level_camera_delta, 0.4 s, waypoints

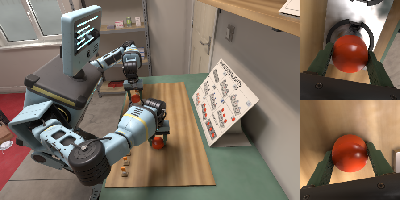R -12 613 521, 0 100 0, -100 0 2, 56. L -135 571 845, 0 100 1, -100 0 3, 56. Base. Camera 643, -5 57 82, 100 8 0

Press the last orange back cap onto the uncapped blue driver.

R500499500500500500490 L501496499500500501491 B500500500
